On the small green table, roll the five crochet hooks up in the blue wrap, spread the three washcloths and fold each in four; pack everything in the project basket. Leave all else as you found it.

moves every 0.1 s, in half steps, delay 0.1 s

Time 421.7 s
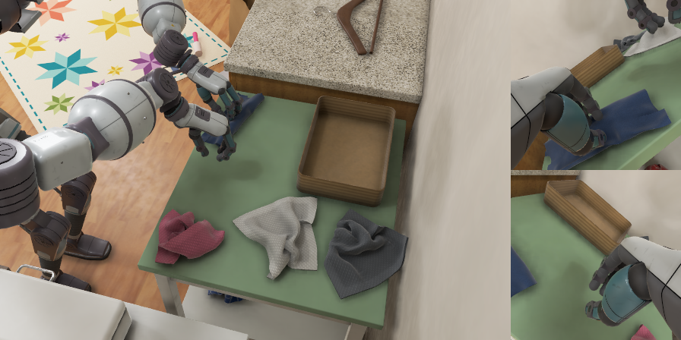C550 R471744471500600500600500494021t522537653i530578655m506579654e397655373 L477762528534593483418538543019t521460653i530421654m505421654e401701657

L496502502501500502500t500502500i500499500m500496500
L496504502502500504500t500505500i500498500m500494500
L496502502502500504500t500501500i500502500m501498500
L498502501502500504500t500504500i500498500m501495500
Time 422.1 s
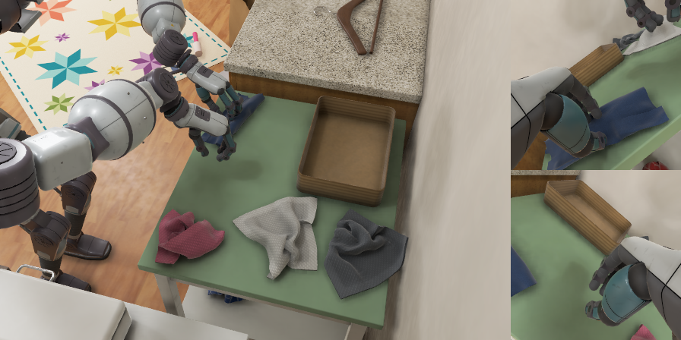C550 R471744471500600500600500494021t522537653i530578655m506579654e397655373 L476762529533593484417537543027t521464653i530418655m505416654e401701658

L498502501503500505500t500502500i501500500m500498500
L498502501503500505500t500505500i501496500m500495500
L496502502501500506500t500502500i500498500m500499501
L496504502t500504500i500495499m500496500
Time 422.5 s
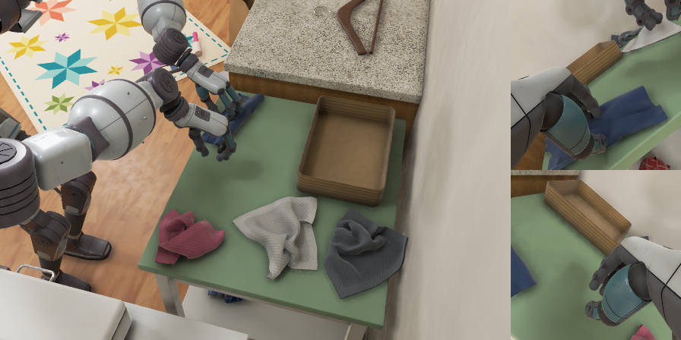C550 R471744471500600500600500494021t522537653i530578655m506579654e397655373 L476762529530594485416533543035t521468653i530414655m506411654e402700657

L496502502502500504500t500501500i500498499m500499500
L496502502503500505500t500505500i500495500m500496500
L498502501503500505500t500503500m500498500
L498502501503500505500t501505500i500494500m500495500
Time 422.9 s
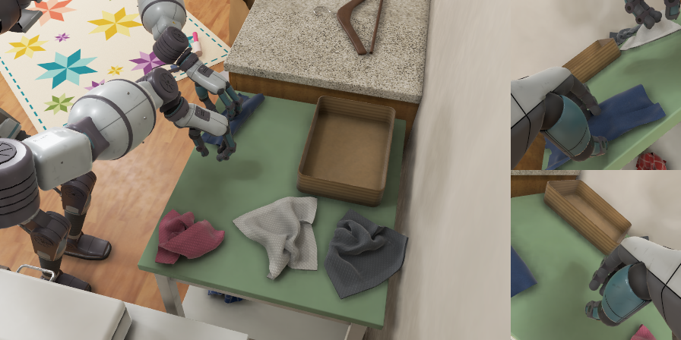C550 R471744471500600500600500494021t522537653i530578655m506579654e397655373 L475763530527595486415530544042t521472653i530410654m506408654e402699658

L498502501503500505500t501502500i500496500m500497501
L496502502503500505500t500505500i500494500m500495501
L498502501503500505500t500505500i499494500m500494501
L498502501
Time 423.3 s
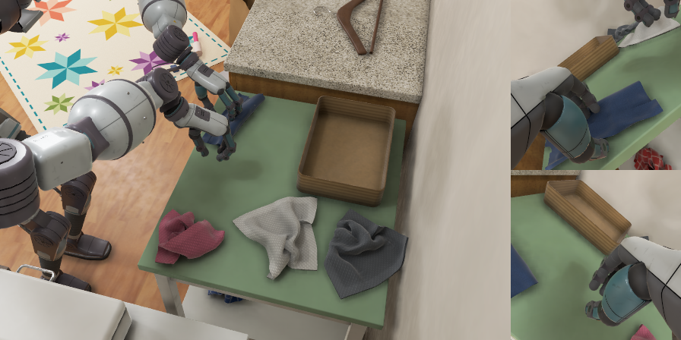C550 R471744471500600500600500494021t522537653i530578655m506579654e397655373 L474763530524596488414527544052t521476653i530403654m506404655e402699657

Lm500496500
L500504500i500501500m500498500
Lt500501500i500502500m500499500
Li501503500m500501500
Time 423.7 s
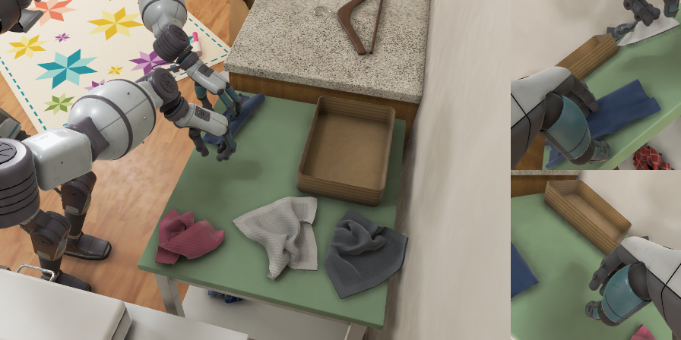C550 R471744471500600500600500494021t522537653i530578655m506579654e397655373 L474763530523597488414526544058t521479653i529400654m506401654e403699657

Li501503500
Li501503500m500501500
Li500503501m500501501
Lm500501501
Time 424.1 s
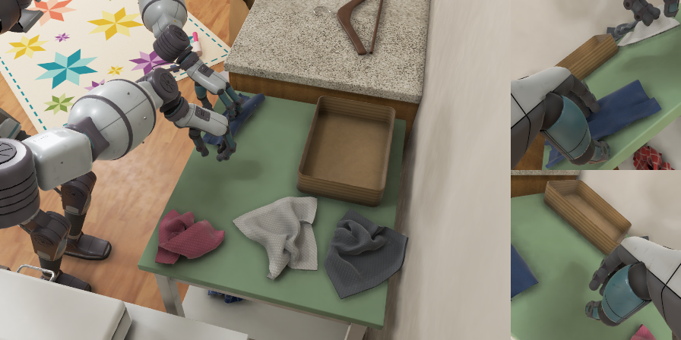C550 R471744471500600500600500494021t522537653i530578655m506579654e397655373 L474763530523597488414526544056t521480653i530403654m506402654e403699657

Li500502500m500502500
L500502500m500502500
hold
hold
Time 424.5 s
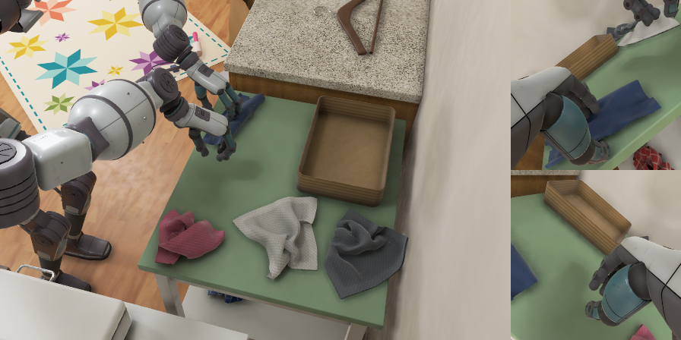C550 R471744471500600500600500494021t522537653i530578655m506579654e397655373 L474763530523597488414526544055t521480653i530405655m506404655e403699657

hold
hold
Li500499500
Lm499500500
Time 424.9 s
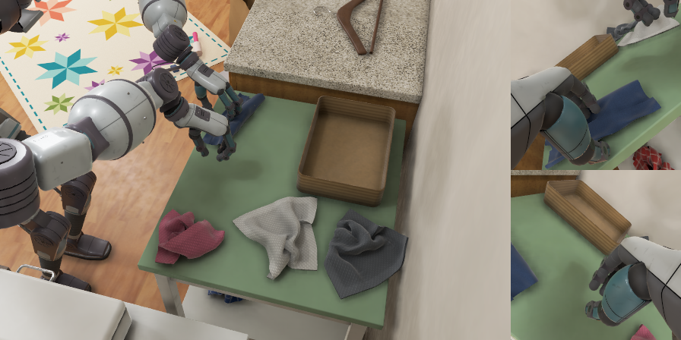C550 R471744471500600500600500494021t522537653i530578655m506579654e397655373 L474763530523597488414526544054t521480653i530406654m506404655e403699657

hold
Li499499500
hold
Lm501500500
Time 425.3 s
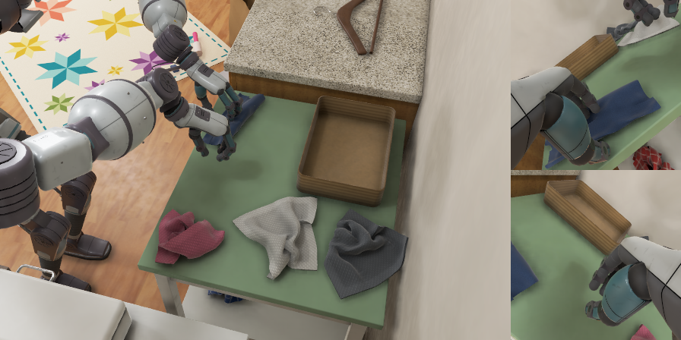C550 R471744471500600500600500494021t522537653i530578655m506579654e397655373 L473763530523597488414526544055t521480653i530404654m505404655e403699657

hold
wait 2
R500500504t500496500i500504500m500504500 L502496499i501500501
R501502511500502500500t500495500i500505500 L502490499
R502504521500504500500m500504500 L503480501
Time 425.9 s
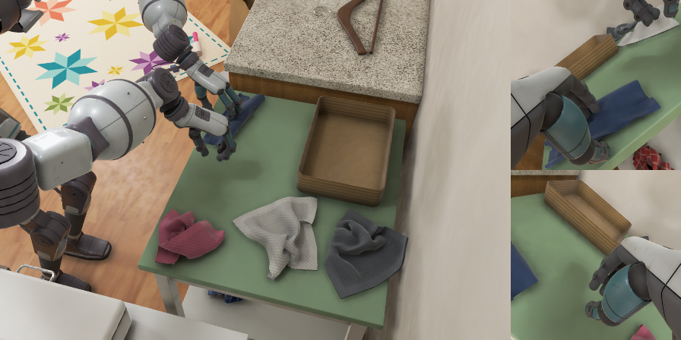C550 R471744472500600500600500494022t521537653i530579655m506580654e397655373 L474762530523597488414526544055t521480653i529404655m506404655e403698657

R504504529500506500500 L505472504t500498500i500503500m500502500
R505504538500508500500 L513470511502500504500t500495500i500506499m500505500
R503506544500508500500 L523478517504500507500i500507499m500505500
R504508546500508500500 L533486523506498511500t500496500i500507500m500505500
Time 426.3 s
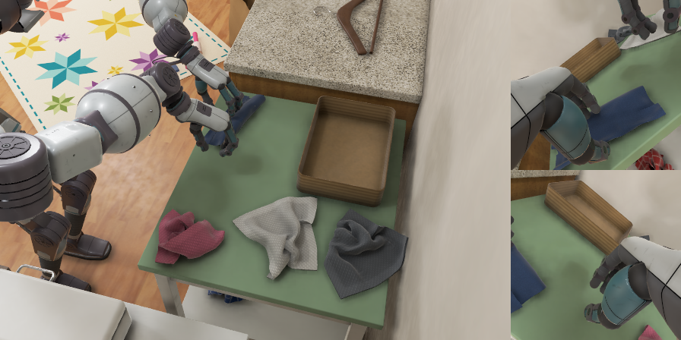C550 R472745476500600500600500490030t521533653i530583655m506583654e402656378 L474758531522597488414525544053t521479653i530405655m506405655e403696658

R506510545500508500500t500499500i500501500m500501500 L539490527506498511500t500496500m500505500
R505512543500510500500t500496500i500504500m500504500 L540492529506498511500t500496500
R505514543499512498500e535504549 L538494529506498511500t500496500
R505516543499512498500 L537494528506498511500t500496499i500504499m500502499
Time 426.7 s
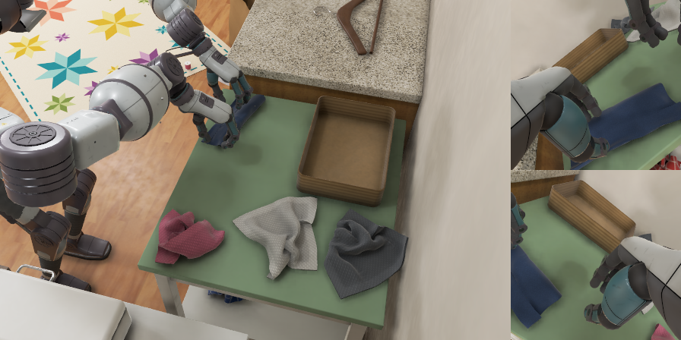C550 R473747487499600500599501483033t521532653i530585655m506585654e410658387 L482755537514599493412516544039t521473653i530413655m506413655e404693658

R506518542500512500500 L539494527505498509500t500499500i500502500m500502500
R505524538500512500500 L536502526505498509500t500498500
R505520538500512500500 L540502524505498509500t500495499i500504499m500501499
R505520538500512500500 L540510524505500509500t499500500i500500499m500501500
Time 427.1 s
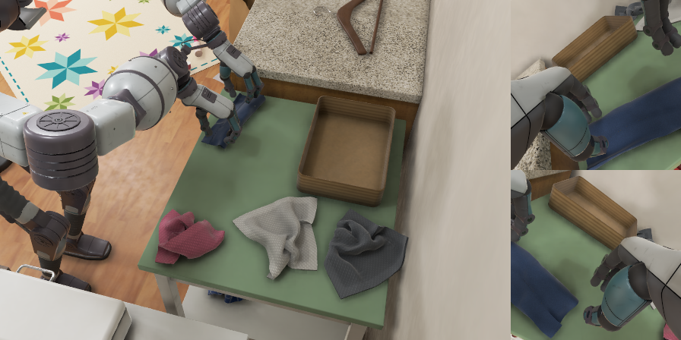C550 R474751496500600500597500474038t521529653i530587655m506587654e416661397 L490754543507600497410508543034t522470653i530416655m506415654e406690657

R505522536499512498500 L539516522504500507500t500500501i500499500
R505526527499510498500 L535516520503500505500t500501501
R503528519500506500500 L531514515502500504500
R503522510500504500500 L521510509502500504500
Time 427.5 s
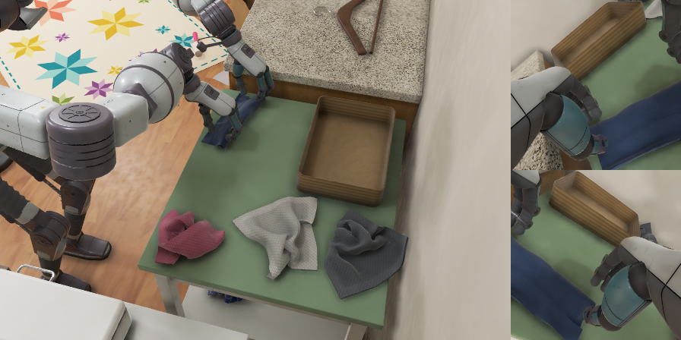C550 R475756503500600500594500466038t521529653i530587655m506587654e421665406 L497757548501600499410501543032t521469654i530416655m506416654e409691654

R500514504 L512506505
hold
hold
hold
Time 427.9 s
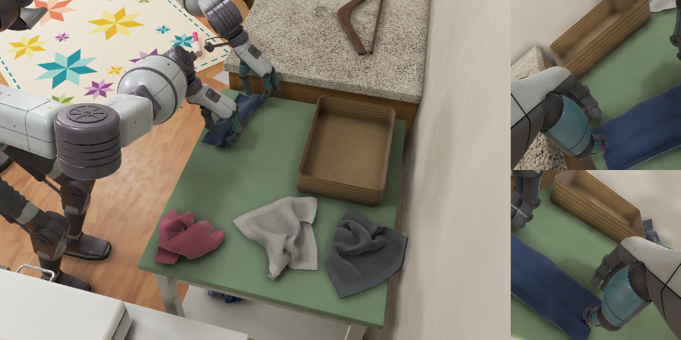C550 R475759504500600500593500464038t521529653i530587655m506587654e423668408 L501759549499600500410499543032t521468653i530416655m506416654e410691653

R500502500500502500500
L502502499
R500504500 L502506499
R500508500 L500508500
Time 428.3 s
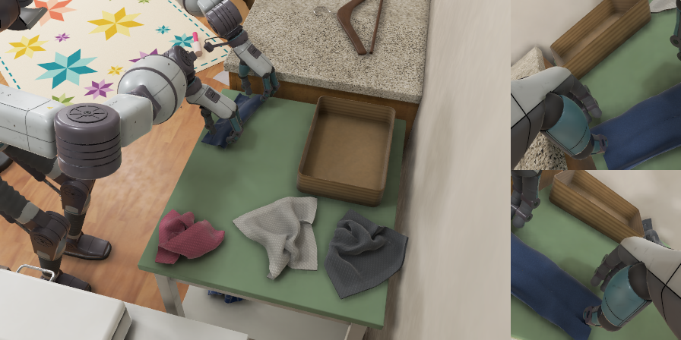C550 R475759504500600500593500463038t521529653i530587655m506587654e423668409 L500759549500600500410499543032t521468653i530416655m506416654e410691653

R500512500 L498508501
R500512500 L500510500
R500510500 L500512500
R500512500 L500512500
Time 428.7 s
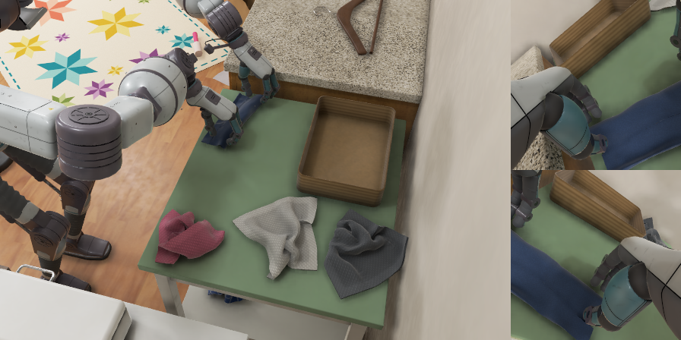C550 R475761504500600500593500463038t521529653i530587655m506587654e423669409 L501761549500600500410500543032t521468653i530416655m506416654e410692653

R500512500 L500510500
R500512500 L500510500499498498500
R500512500 L500510500
R500510500 L500508500
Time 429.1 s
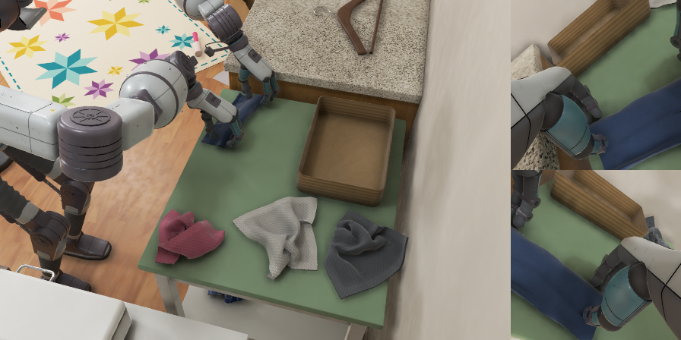C550 R475764504500600500593500463038t521529653i530587655m506587654e423671409 L501763549500600500410500543032t521468653i530416655m506416654e410693653

L500506500
hold
R500500500
hold
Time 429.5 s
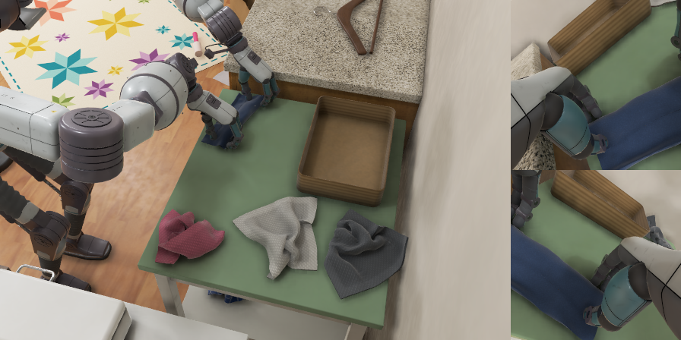C550 R475765504500600500593500463038t521529653i530587655m506587654e423671409 L501764549500600500409500542032t521468653i530416655m506416654e410694653

hold
Ri500499500m500499500 Li500501500
R500502500 L500502500
R500504500 L500504500
Rt500501500 L500504500
R500504500 L500504500
L500504500
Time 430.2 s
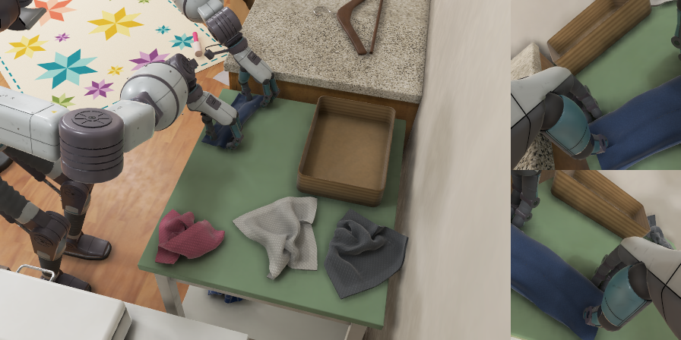C550 R475766504500600500593500463037t521529653i530586655m506587654e423672409 L501765549500600500409500542032t521468653i530416655m506416654e410694653

R500504500t500502500i500498500m500498500 L500506500t500498500i500502500m500502500
Rt500505499i500497500m500499500 Lt500494499i500503500
Rt501512497i500493498m500497499 L500504500t501489498i500507499m500503499
R500504500t501515497i500491498m500496499 L500506500t501485497i500509498m500504499
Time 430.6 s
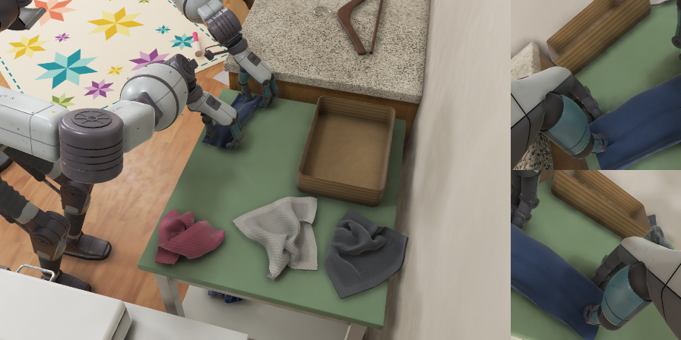C550 R475766504500600500593500463032t521532653i530584655m506585654e423672410 L501765549500600500409500542026t522465653i530419655m506418654e410694653

Rt501509498i500494499 Lt501491498i500506498
Rt500503500i500498500 Lt500498500i500501500
R501502502t500498501i500501500 Lt499503501
Rt499496502i500502501m500500501 Lt499505501i500498501
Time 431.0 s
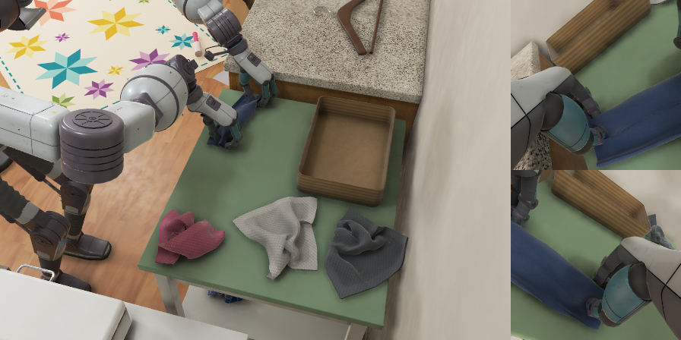C550 R475766504500600500593500463016t522543651i530577653m506582653e423672410 L501766549500600500409500542012t522455651i530425653m506421653e410694653

R502504499t499496502i500502501 Lm500500501
Rt500496501 L502504499i500498501
Rm500499500 Lt500503501
L501506502i500498501
Rt500497501m500499500
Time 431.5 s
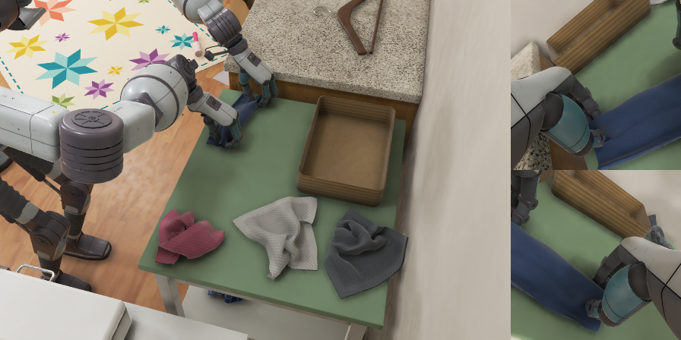C550 R475766504500600500593500463019t522540652i530579654m506581654e423672410 L501766549500600500409501543016t522459652i530424654m506421654e410694653

Rt500496501i500501500 L500504500t500503501i500497500
R500504500i500502500m500501500
Rt500500501i500499500m500499500 Lt499503501i500498501m500501500
Rt500504499i500496499m500498499 Lt500504501i500498501m499500500
Rt500508498i500493499m500496499 Lt500499500i500501500m500501500
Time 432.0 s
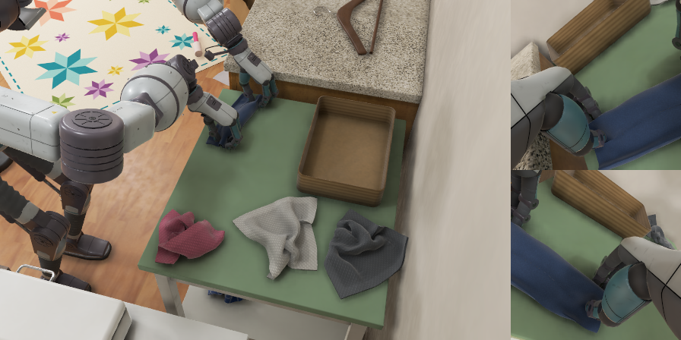C550 R475766504500600500593500463019t522540652i530579654m506581654e423672410 L501766549500600500409500542018t522460653i530422654m506422654e410694653

R500504500t501511497i500493498m500496499 Lt501493499i500504499m500503499
Rt501510497i500494498m500496499 Lt501487497i500508498m500505499
Ri500495499 Lt501485496i500509497m500505498
R500502500t500504499i500497500 Lt501490497m500504499
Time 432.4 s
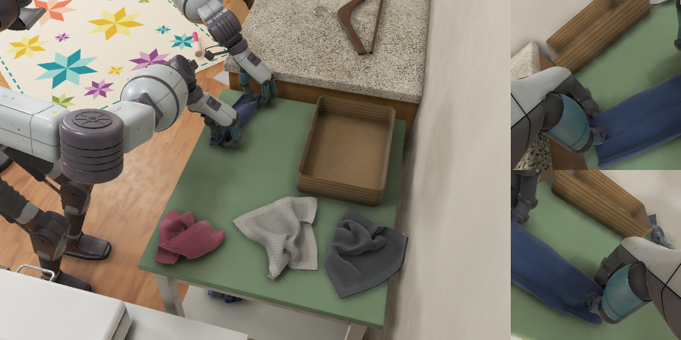C550 R475767504500600500593500463005t522549650i530573652m506576653e423673410 L500766549500600500409500542006t522453651i530427653m506425654e410694653

R500502500t500502500m500499500 Lt500496499i500503500
R500504500t500501500 L501502502t500499500i500501500m500501500
Rt500499501i500499500m500500501 L501504502t500501500i500500501
Rt500497501i500501500m500501501 Lt500502501i500499501m500500501
Rt500496502i500502501 Lt499503501i500498501
Rt500496502 Lt499503501
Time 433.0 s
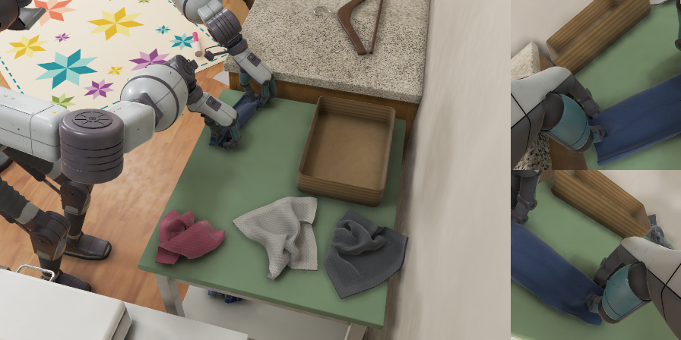C550 R475767504500600500593500463006t522548651i530572653m506575653e423673410 L501766549500600500409501543004t522452651i530429654m506427653e410694653

Rt500498501i500500501
Rt500502500i500497500m500498500 Lt500503501
Rt500506498i499495498m500497499 Li500500501m500501501
R500504500500500500500t501511497i499492498m500495499 L500504500t500500501m500501500
Lt500494499i499504499m500503499
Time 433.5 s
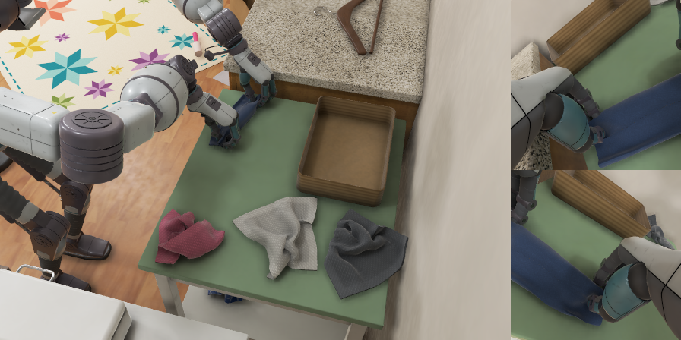C550 R475766504500600500593500463004t522549651i530572653m506573653e423673410 L501766549501600500410501543006t522454652i530428654m506427654e410694653

Rt501509497i500493498 Lt501488496i499508497m500505498
Rt501510496i500492497m500497499 Lt501487496i500509497m500505498
Lt501488496i500508497
R500504500
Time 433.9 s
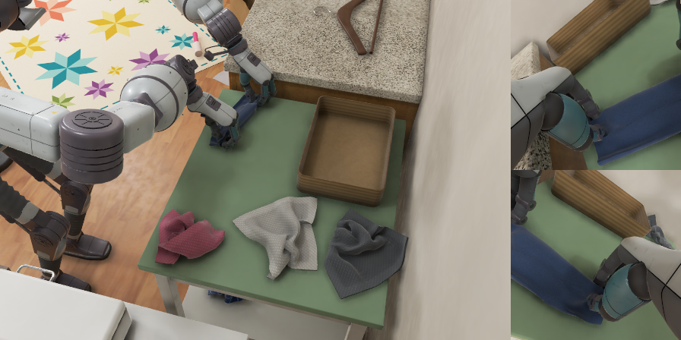C550 R475766504500600500593500463001t522550651i530571654m506571653e423673410 L501766549500600500409501542001t522451652i530430654m506430654e410694653

Rt501510497 L501504502m500504499
Li500508497
Lt501488496
Li500509497
R500506500 Lm501504498
hold
R500504500
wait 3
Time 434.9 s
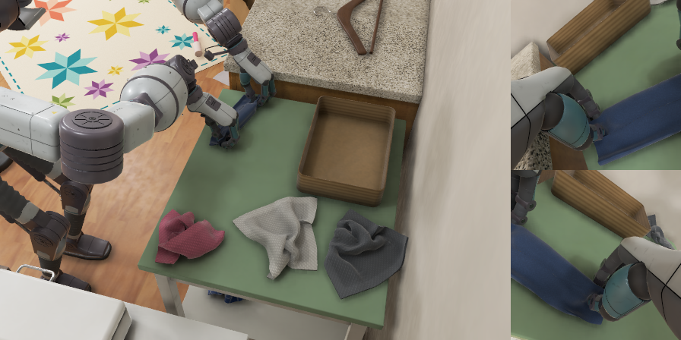C550 R475766504500600500593500463001t522550651i530571654m506570653e423673410 L501766549500600500409500542000t523451652i530430654m506431654e410694653

R500502500t502514495i500489496m500497499 Lt501484494i499511496m500505498
R502500499 L502502499i499512496
R502498499t502515495 L502498499t501483494
R504494498i499488496m500496499 L504494500
R504490498 L504490500m500505498
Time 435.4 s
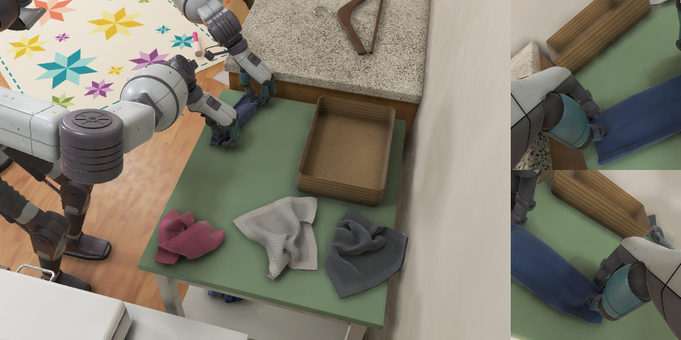C550 R475766504500600500593500463000t522550651i530571654m506570653e423672409 L501766549500600500409500542000t523450652i530430654m506431654e410694653

R504486498i499487496 L504486498i499513495
R504486498t502515494 L504486498t501483494
R504486498t502516494m501496498 L504486498m501505498
R504488498i500487495 L504486498501500502500
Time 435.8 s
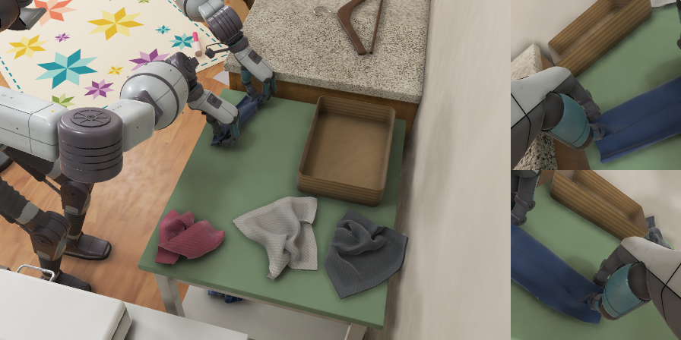C550 R476764504500600500593500463000t522550652i530571654m505569653e423671409 L501763549500600500409500543000t522450652i529430654m505432654e410694653

R504488498 L504486498t501482493
R502488499m500496499 L504488498
R502490499 L504490498
R502492499 L502492499
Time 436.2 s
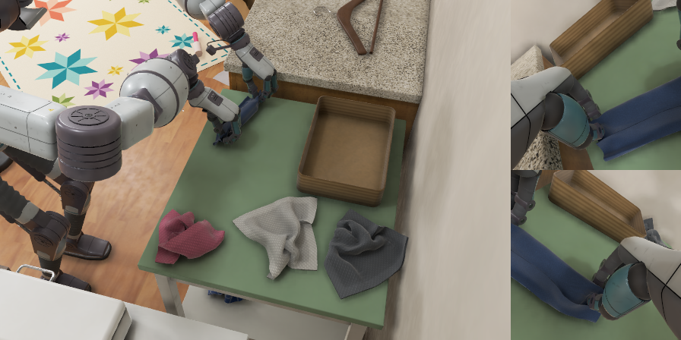C550 R477761504500600500593500463000t522550652i530571654m506569653e423669409 L502760548500600500409500542000t522450652i529430654m506432654e411693652

Ri499487495
hold
L500500500
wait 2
R502498499t502520492i499484494m500495498 L502498499t502479492i500516494m500507497
R502496499t502521492 L504496498t502478491
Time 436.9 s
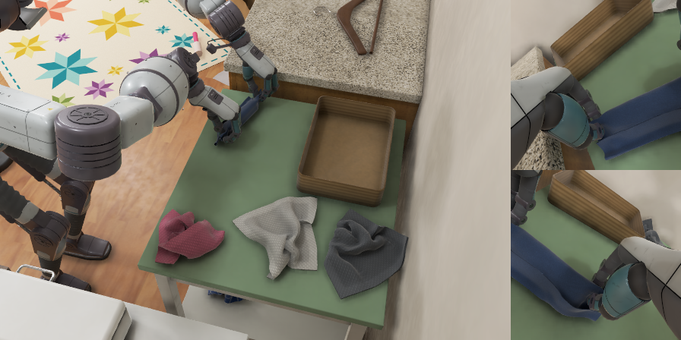C550 R477760504500600500593500463000t522550652i530571654m506568653e423669408 L502759548500600500409500542000t522450652i529430654m506432654e411693652

R505492497 L505494497
R507490496i500483494 L507492496502502499500i499517493
R509488495t502521491m501495497 L509488495
R511486494t502522491 L509486495
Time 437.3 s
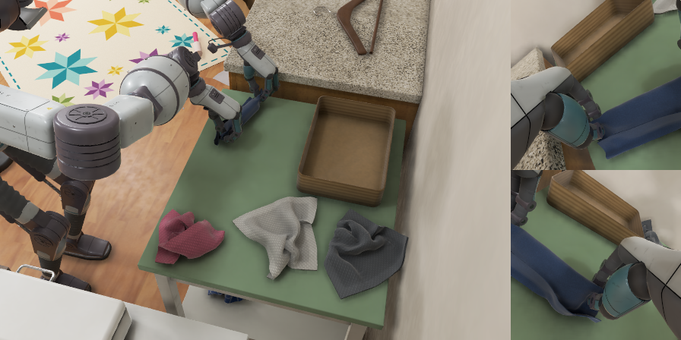C550 R478759503500600500593500463000t522551652i529571654m505568653e422668408 L503758548500600501410499543000t523450652i530430654m506433654e412693651

R511484494499498503500 L511484494
R511486494i499483493m500495498 L511484494
R511486494500500500500 L511484494
R511488494 L511486494
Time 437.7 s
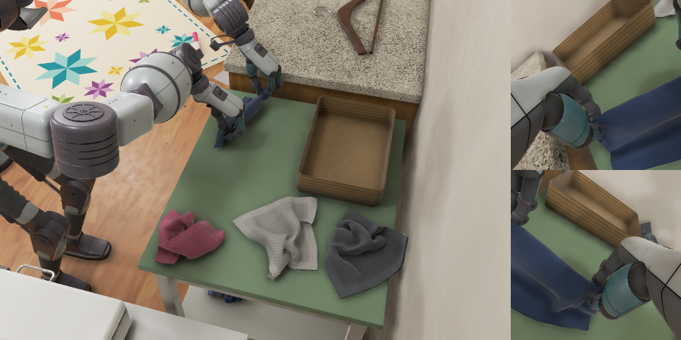C550 R480756502499600500593501464000t522550652i530571655m506568653e422666407 L506755546500600501410500543000t523450652i530430654m506433654e414692650

R511488494 L511488494
R509490495 L509490495499500498500
R505492497 L505492497
R502494499 L503494501
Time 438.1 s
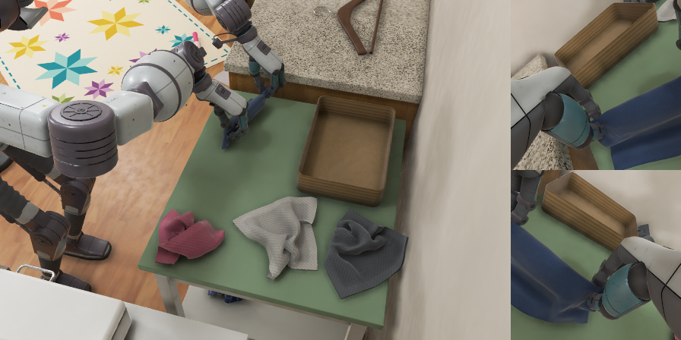C550 R483753501499600500593500464000t522550652i529571655m505568653e422664407 L508752545500600501410500543000t523450652i530430654m506433654e415692649

hold
hold
hold
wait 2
L500500500
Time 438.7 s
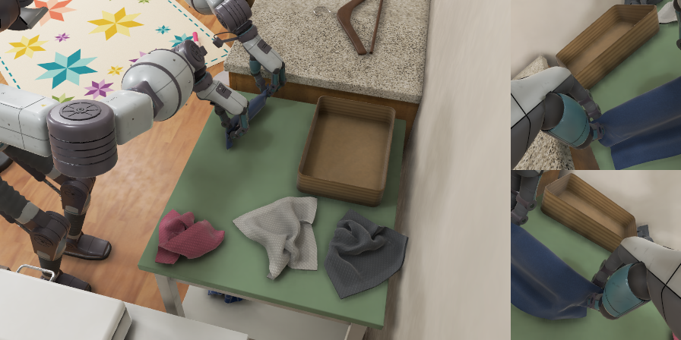C550 R483752501500600500593500464000t522550652i529571655m505568653e422664407 L508752545501600500410500543000t523450652i530430654m506433654e415692649

hold
R502498499 L502498499
R503496496
R503492496 L503494496
R504490495 L504490495
R507486496 L509484495
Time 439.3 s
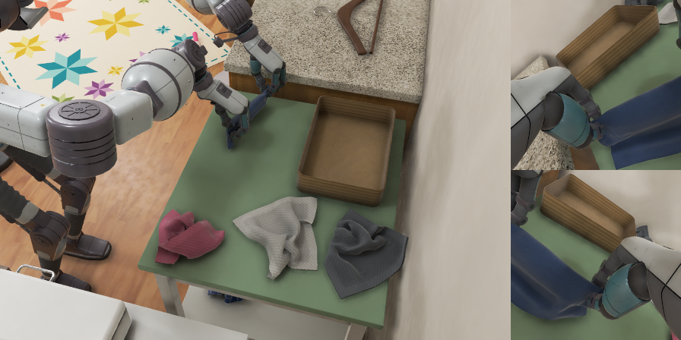C550 R483751500500600500593500464000t522550652i529571655m505568653e421664406 L509751545501600500410500543000t523450652i530430654m506433654e415692649

R509484495 L509484495
R508484494 L508484494
R508484494 L508484494499500503500e509490495
R508484494 L509482495
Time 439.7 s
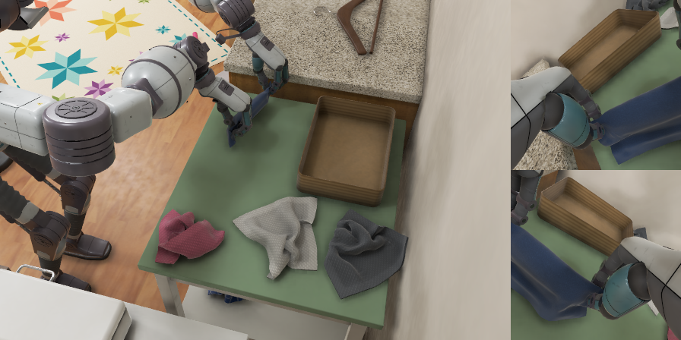C550 R485749499499600500593500464000t522550652i529571655m505568653e421662405 L510748544501600500410500543000t523450652i530430654m506433654e417692647

R508482494 L509482495
R506484494 L508486494
R506486494 L506488494
R505490497 L505490497
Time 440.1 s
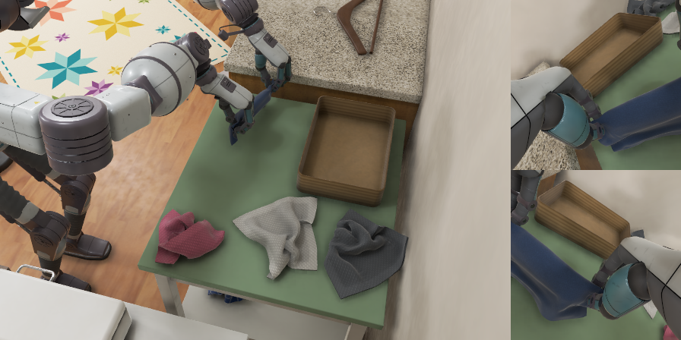C550 R486745498500600500593500464000t522550652i529571655m505568653e420660405 L512744542499600500410500543000t523450652i530430654m506433654e419690646

R504494498 L504492498
R502498499 L502496499500498500500
hold
hold
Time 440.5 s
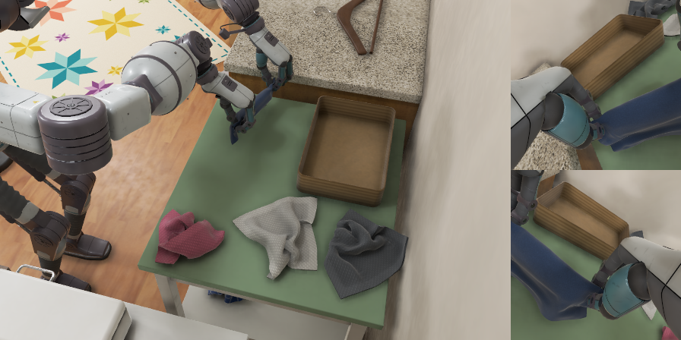C550 R487744498499600500593500464000t522550652i529571655m505568653e420659404 L513743542499600500410500543000t523450652i530430654m506433654e420690645

hold
hold
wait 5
R505494497 L505494497
R512488493502498499500 L511488494
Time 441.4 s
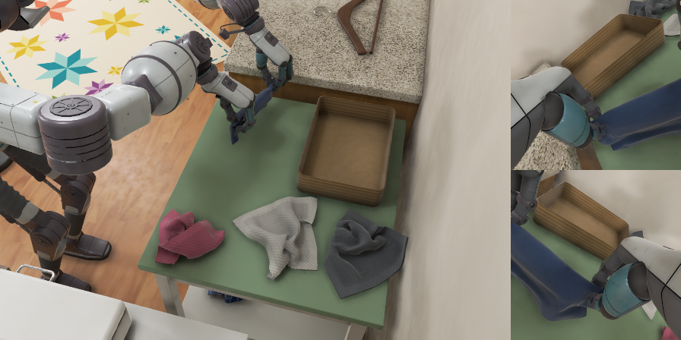C550 R487744497500600500593500464000t522550652i529571655m505568653e420659404 L513743542499600500409500543000t523450652i530430654m506433654e420690645

R521480489 L518482491500498500500
R527476483500496500500 L522478486
R535470481 L529470482500496500500
R541466478500496500500 L534464479
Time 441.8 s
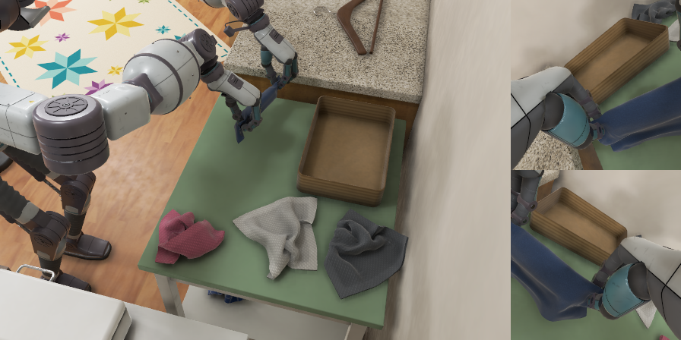C550 R492739495500600500594500466000t522550652i529571655m505568653e419658403 L517739540499600500409499542000t523450652i530430654m506433654e422690643

R544462477500496500500 L538462478499496498500
R543462475500496500500 L536464479502496499500
R543464475502496499500 L536466479502494499500e529484469
R546466476501494497500 L539466479
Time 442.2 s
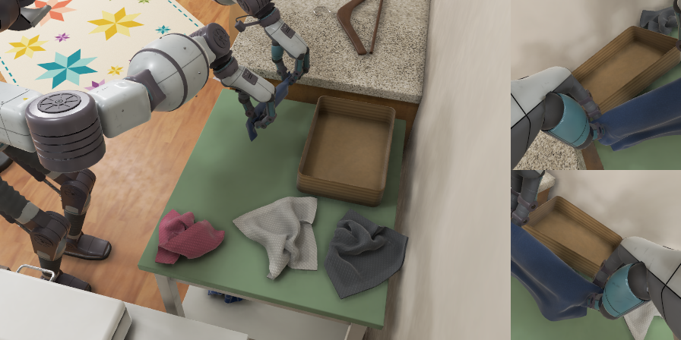C550 R501732490499600500595501468000t522550652i529571655m505568653e418654401 L524731535499600500408499539000t523450652i530430654m506433654e428689636

R550474475 L542474477499496498500
R555484475500496500500e499490503 L547482477499494498500
R558492476500494500500e503500505 L550492478500494500500
R559494475499494498500e504502507 L550496478500494500500
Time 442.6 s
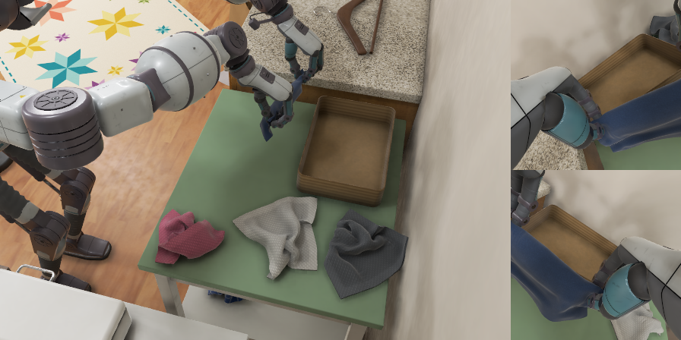C550 R513727484499600500596501472000t522550652i529571655m505568653e418653401 L534726531500600500406500535000t523450652i530430654m506433654e435686628

R558502476500494500500 L548504479502494499500
R560494477501494497500 L550494480501494497500t502478491
R556504477501494497500 L548502479
R558502476501494497500 L550500478499494498500
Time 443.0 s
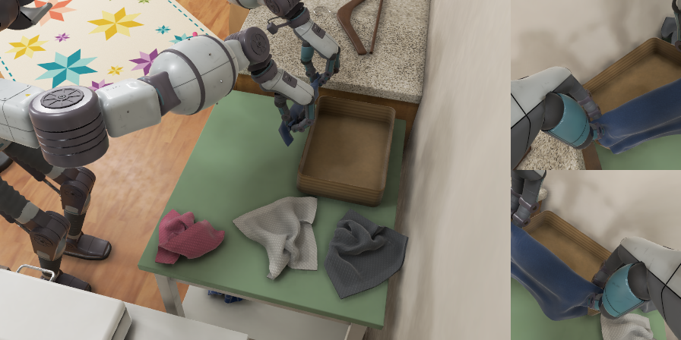C550 R525726479499600500597500476000t522550652i529571655m505568653e419654404 L544726526499600500405499531000t523450652i530430654m506433653e441686619

R558500476 L550500478501494497500
R558500476500496500500 L548500479501494497500
R558500478500494500500 L548500479499494498500
R558500478501494497500 L550500478499494498500e525492448
